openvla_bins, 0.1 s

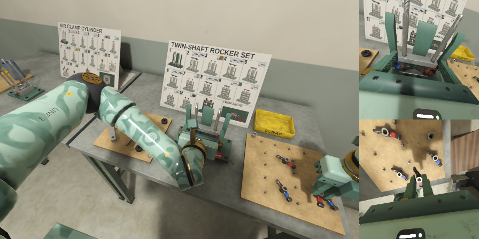R 379 193 417, 0 69 72, 92 28 -27, 16. L 86 34 542, 33 -40 85, 94 25 -25, 106. Base. Camera 523, 0 -69 -72

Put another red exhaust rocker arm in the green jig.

128 128 128 128 128 128 21 128 128 128 128 128 128 255 128 128 128
